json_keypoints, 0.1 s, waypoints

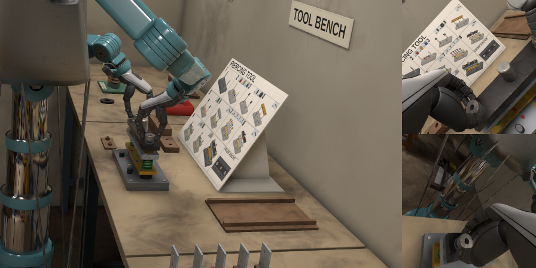R 294 -179 971, 0 0 -100, -63 78 0, 24, tips 15 27 124, 24 66 125, 6 66 125. L 326 9 973, 0 0 -100, -96 27 0, 23, tips 16 -28 124, 24 -66 125, 6 -66 125. Base. Camera -370 -1679 1520, 46 83 -31, 89 -44 12
{"right": {"points": [294.6, -179.1, 1091.1, 308.0, -196.2, 971.1, 280.7, -162.2, 971.1], "thumb": [14.7, 27.2, 124.1], "index": [23.7, 65.6, 125.3], "middle": [6.4, 66.0, 125.0]}, "left": {"points": [326.3, 8.2, 1093.4, 305.6, 14.3, 973.4, 347.0, 2.8, 973.4], "thumb": [15.5, -27.8, 124.4], "index": [23.9, -65.8, 125.2], "middle": [6.5, -65.9, 124.9]}, "base": [0.0, 0.0, 0.000]}

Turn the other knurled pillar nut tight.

{"right": {"points": [293.6, -178.9, 1090.9, 296.7, -192.8, 970.9, 290.1, -164.9, 970.9], "thumb": [16.0, 34.7, 122.5], "index": [23.2, 62.2, 124.3], "middle": [6.3, 61.3, 123.8]}, "left": {"points": [326.1, 8.4, 1093.3, 315.3, 17.8, 973.3, 336.1, -0.9, 973.2], "thumb": [16.3, -40.7, 121.2], "index": [23.2, -60.6, 123.8], "middle": [6.5, -59.6, 123.0]}, "base": [0.0, 0.3, 0.000]}
